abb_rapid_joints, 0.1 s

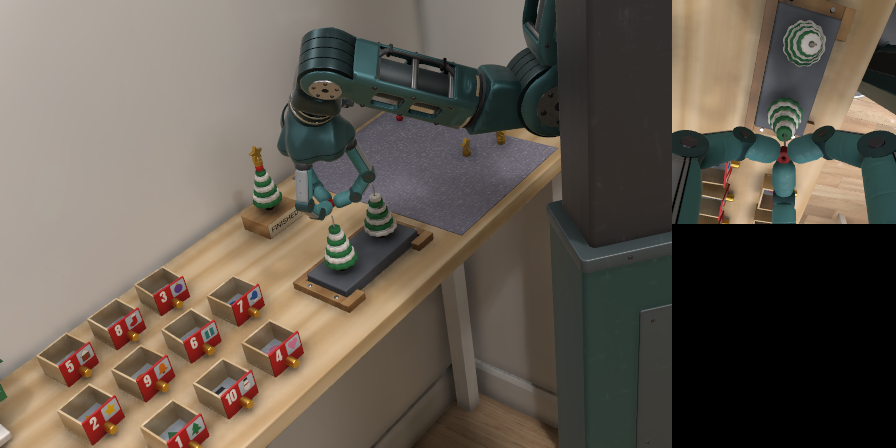R joints -89 5 113 -36 -96 -127, 148 341 970, 1 0 -100, -91 -42 0, 8, tips 0 -13 136, 11 6 136, -11 6 136. Torso joints 813. Base. Camera -827 353 1592, 83 -1 -55, -13 -98 -17
MoveAbsJ [-89.4,4.9,112.7,-36.1,-96.4,-126.7], vmax, fine, tool0;
g_MoveTo 8.2;
Set_thumb [0.0,-12.6,136.0];
Set_index [10.7,6.2,135.8];
Set_middle [-10.5,6.1,136.0];
Set_torso [812.7];
Set_base [0.0,0.0,0.0];

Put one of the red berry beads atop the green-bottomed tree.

MoveAbsJ [-89.9,5.2,112.4,-35.9,-96.7,-126.2], vmax, fine, tool0;
g_MoveTo 0.0;
Set_thumb [0.0,-10.3,134.6];
Set_index [8.0,4.6,133.8];
Set_middle [-6.9,4.3,133.7];
Set_base [0.1,0.0,0.0];
